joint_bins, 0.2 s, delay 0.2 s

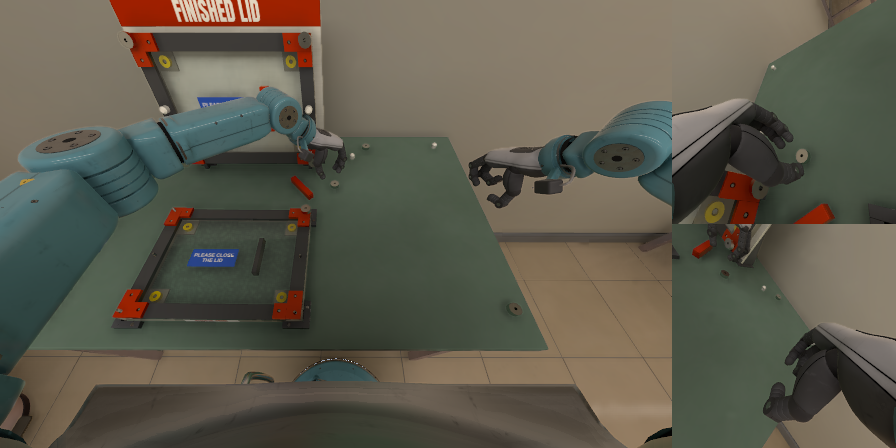R joints 62 74 -51 120 67 -63 26, 493 -317 140, 0 -1 -100, 95 31 0, 19, tips 17 24 106, 17 71 108, 6 44 74. L joints 90 16 -89 65 85 -48 -4, 630 16 82, 0 0 -100, -62 78 0, 33, tips 15 -23 125, 24 -71 125, 7 -71 125. Torso joints 258. Base. Head 0 55. Camera 160 0 502, 57 0 -82, 0 -100 0

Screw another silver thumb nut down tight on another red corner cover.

128 128 128 128 128 128 128 50 128 128 128 128 128 128 128 128 128 122 123 128 119 126 133 126 87 128 128 128 128 128 128 128 128 128 128 128 128 128 128 128
